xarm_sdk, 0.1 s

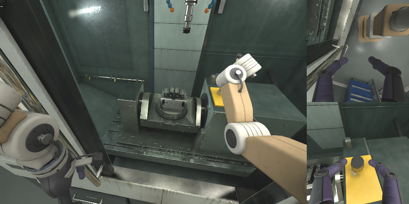R 586 -551 1269, 63 -44 -64, -57 -82 0, 54, tips 0 -35 146, 0 35 147. L 264 129 1232, 0 0 -100, -100 -2 0, 52, tips 0 35 146, 0 -34 147. Base. Head -15 40. Camera 98 -24 1627, 74 -20 -64, -26 -97 0
right.set_servo_cartesian([585.7, -551.5, 1269.2, -179.8, -50.3, -35.0])
right.set_gripper_position(362)
right.move_thumb(0.0, -35.5, 145.9)
right.move_index(0.0, 34.8, 146.8)
left.set_servo_cartesian([263.6, 129.5, 1231.8, -179.9, 0.0, -89.1])
left.set_gripper_position(353)
left.move_thumb(0.0, 35.1, 146.1)
left.move_index(0.0, -33.9, 146.5)
base.move(0.0, 0.0, 0.0)
head.move(-15.0, 39.9)

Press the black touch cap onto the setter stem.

right.set_servo_cartesian([585.8, -551.1, 1269.1, -179.8, -50.3, -34.9])
right.set_gripper_position(302)
right.move_thumb(0.0, -30.4, 145.9)
right.move_index(0.0, 29.8, 146.8)
left.set_servo_cartesian([263.7, 129.7, 1231.8, -179.9, 0.0, -89.1])
left.move_thumb(0.0, 34.8, 145.8)
left.move_index(0.0, -34.7, 146.6)
base.move(0.1, 0.0, 0.0)
